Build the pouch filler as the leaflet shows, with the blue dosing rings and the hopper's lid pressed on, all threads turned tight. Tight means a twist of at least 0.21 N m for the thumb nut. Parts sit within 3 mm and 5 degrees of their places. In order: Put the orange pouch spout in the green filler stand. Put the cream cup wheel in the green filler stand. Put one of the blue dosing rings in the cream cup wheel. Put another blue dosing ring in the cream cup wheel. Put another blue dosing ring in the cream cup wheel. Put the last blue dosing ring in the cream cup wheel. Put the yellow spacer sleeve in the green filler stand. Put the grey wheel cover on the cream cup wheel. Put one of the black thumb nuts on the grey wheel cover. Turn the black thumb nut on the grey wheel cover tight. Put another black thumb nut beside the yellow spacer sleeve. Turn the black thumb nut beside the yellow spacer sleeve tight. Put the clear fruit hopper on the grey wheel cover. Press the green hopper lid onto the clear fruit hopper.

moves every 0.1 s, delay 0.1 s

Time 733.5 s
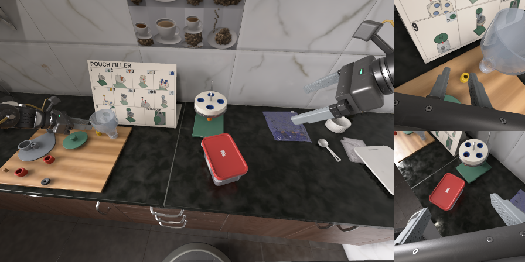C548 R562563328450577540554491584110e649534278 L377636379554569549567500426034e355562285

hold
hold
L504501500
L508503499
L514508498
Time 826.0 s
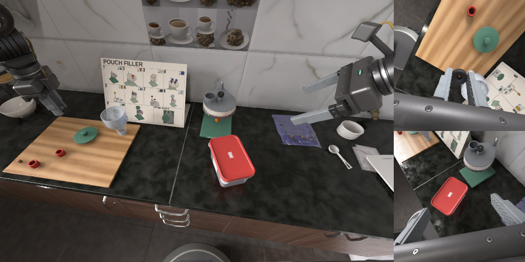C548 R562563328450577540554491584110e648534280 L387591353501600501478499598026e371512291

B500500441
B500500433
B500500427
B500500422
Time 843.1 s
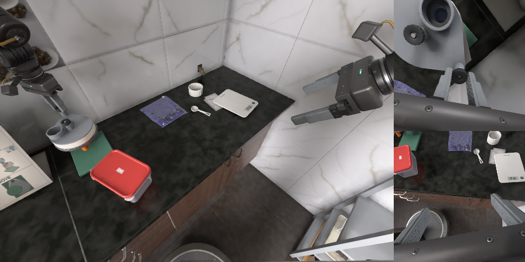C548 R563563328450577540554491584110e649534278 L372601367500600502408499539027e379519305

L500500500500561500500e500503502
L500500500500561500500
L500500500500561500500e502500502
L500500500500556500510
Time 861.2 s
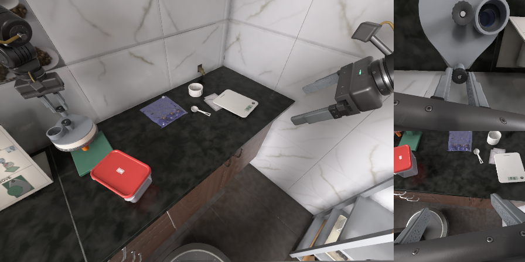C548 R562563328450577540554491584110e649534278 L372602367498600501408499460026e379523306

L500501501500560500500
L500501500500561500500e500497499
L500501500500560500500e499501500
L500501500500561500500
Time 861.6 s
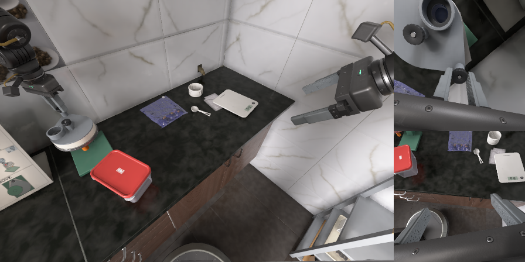C548 R563563328450577540554491584110e649534278 L372602367499600502407499538026e379520305

L500501500500561500500e501500502
L500501500500561500500e501502503
L500501500500561500500
L500501500500557500510e502503504
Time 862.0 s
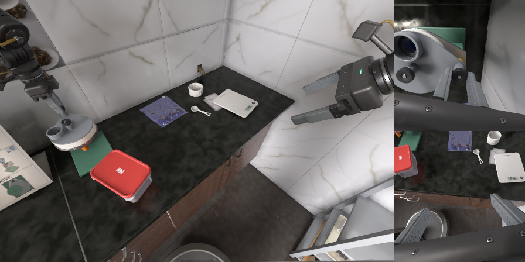C548 R562563328450577540554491584110e649534278 L372602367501600502463499593026e379520305

L500501500500537500500
L500501501500512500500
L500499501500480500500
L500499500500457500500
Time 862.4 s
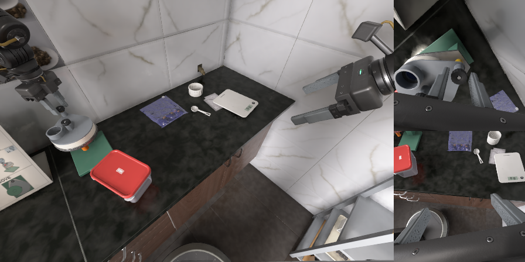C548 R563563328450577540554491584110e649534278 L372602367502600501514499599036e379521305

L499499499500444500500
L499500499500440500500
L500500500500440500500e499503501
L500501500499440500500
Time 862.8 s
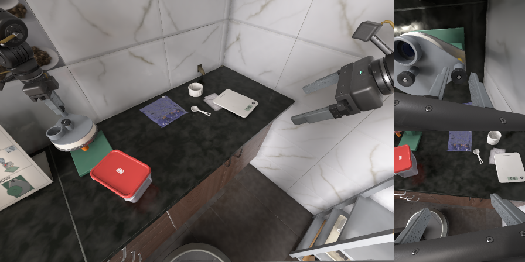C548 R563563328450577540554491584110e649534278 L372602367501600502452498587036e377524305

L500499500500440500500e502498501
L500500500500440500500e501498500
L500499500500440500500
L500500499500440500500e502500502
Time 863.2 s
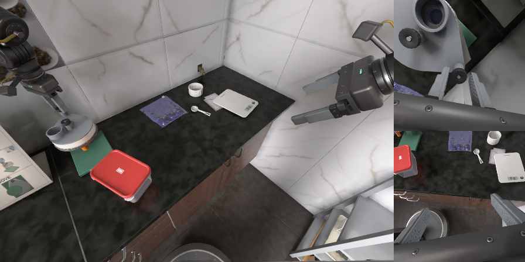C548 R562563328450577540554491584110e649534278 L372602367499600502402499518036e378525306

L500501499500440500500e502499501
L500500500500440500500e503497500
L500499500500440500500
L500499500500444500478
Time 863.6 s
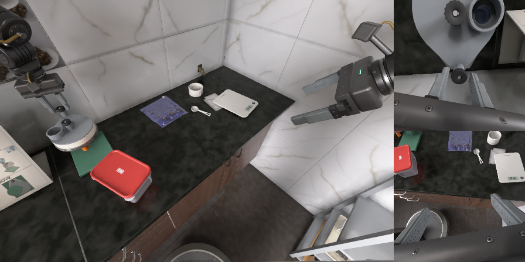C548 R563563328450577540554491584110e649534278 L372602367498600501413499451036e379524306

L500500499500461500500
L499501499500481500500
L500501500
hold
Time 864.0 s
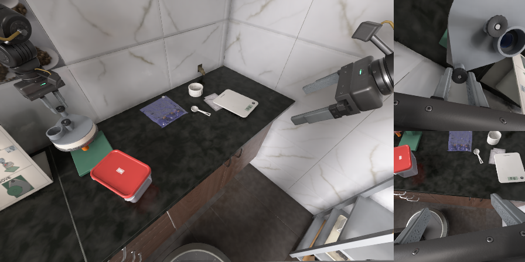C548 R563563328450577540554491584110e649534278 L372602367498600499451498413027e379526308

hold
hold
hold
L500501500500523500500
L500501500500545500500e498492495
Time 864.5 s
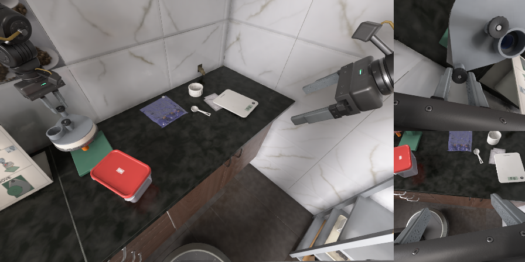C548 R563563328450577540554491584110e649534278 L372602367498600499451498413027e379526308

L500501500500560500500
L500501500500562500500
L500501500500562500500e500489495
L500501500500562499500
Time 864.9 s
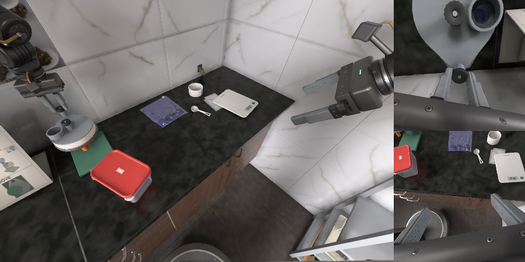C548 R562563328450577540554491584110e649534278 L372602367498600501402499480027e379522306

L500501500500561500500
L500501500500562500500e499499500
L500501500500562500500
L500501500500562500500e499502501
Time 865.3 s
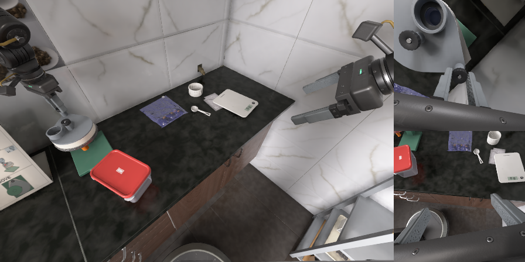C548 R562563328450577540554491584110e649534278 L372602367500600502413499549027e379520305

L500501500500562500500e501501502
L500501500500561500500
L500501500500561500500e503501504
L500501500500557500510
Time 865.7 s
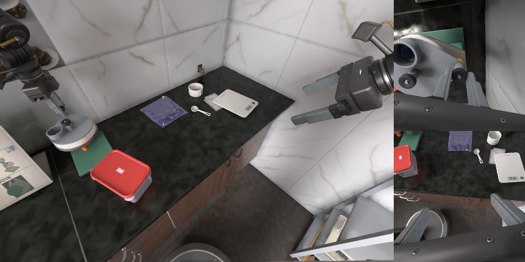C548 R563563328450577540554491584110e649534278 L372602367501600502475499597027e379520305

L500501501500538500509e502504504
L500501501500513500500
L500501501500481500500
L499501501500458500500
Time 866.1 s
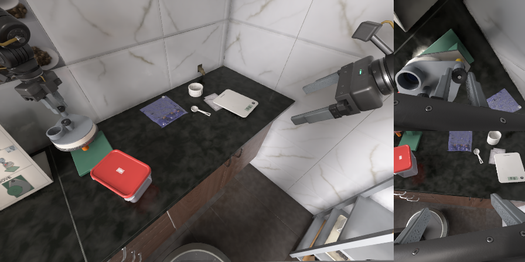C548 R563563328450577540554491584110e649534278 L372602367502600501515499599027e380521306

L499501501500445500500
L499500500500442500500
L500499500500442500500e498504500
L500500499500443500500
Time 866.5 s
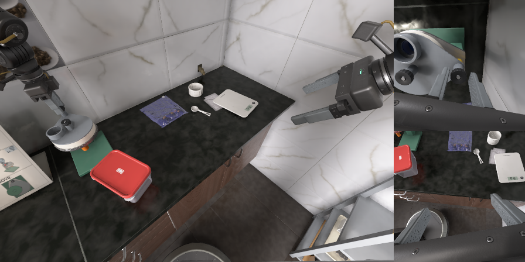C548 R563563328450577540554491584110e649534278 L372602367501600502448499586036e378524305

L500499500500443500500e501498500
L500500500500442500500
L500500500500443500500e503497502
L500500500500442500500e502499501
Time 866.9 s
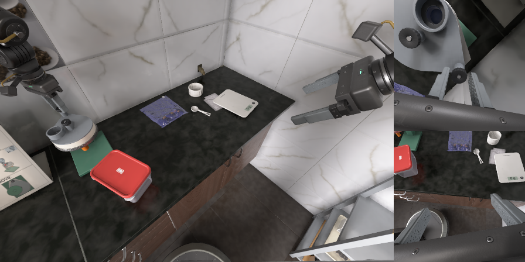C548 R563563328450577540554491584110e649534278 L372602368499600502404499527036e378525306

L500500499500442500500e503497501
L500500499500442500500
L500500499500443500500e503500502
L500499500500446500479
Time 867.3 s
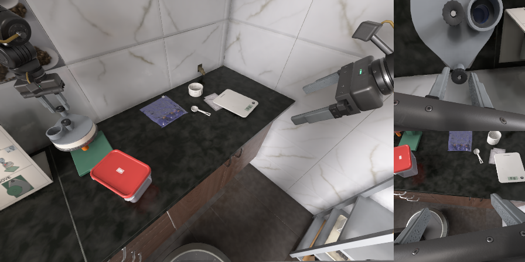C548 R563563328450577540554491584110e649534278 L372602367498600501411499454036e378525306

L500499500500462500500
L500500500500481500500
hold
hold
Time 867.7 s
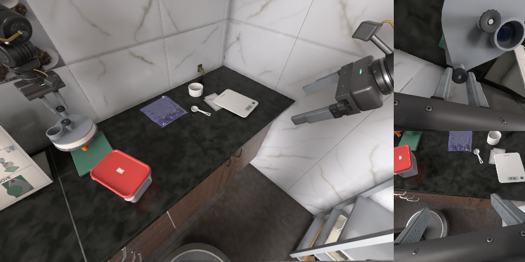C548 R563563328450577540554491584110e649534278 L372602367498600500440498420026e379525307

hold
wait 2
L500501500500520499500
L500501500500540499500e499492496
L500501500500553500500
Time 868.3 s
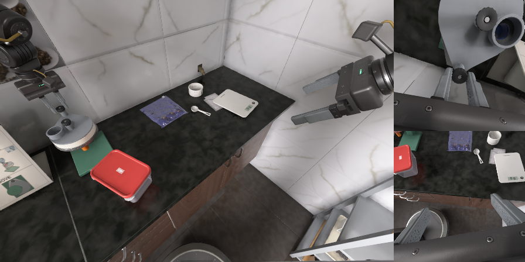C548 R563563328450577540554491584110e649534278 L372602367498600500429498430026e379525307

L500501500500554500500
L500501500500554500500
L500501500500554500500
L500501500500555500500
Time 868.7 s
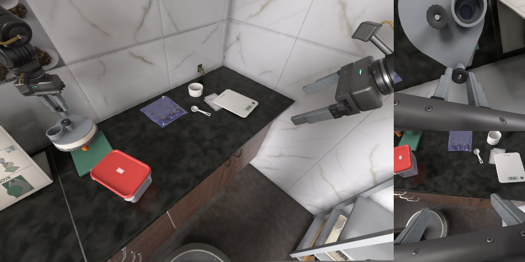C548 R562563328450577540554491584110e649534278 L372602367498600501400499493026e379522306

L500501500500555499500e499498499
L500501500500554499500
L500501500500552499500e499503501
L500501500500543500500
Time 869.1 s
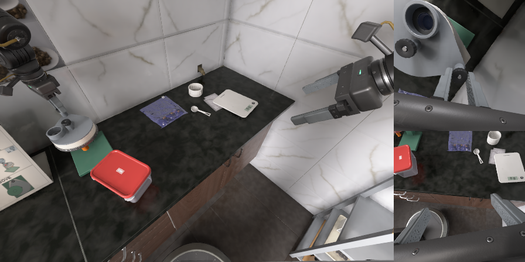C548 R562563328450577540554491584110e649534278 L372602367500600502420499560026e379521305

L500501500500532500500
L500501500500524500500
L500500500500522500500e500504503
L500500500500522500500
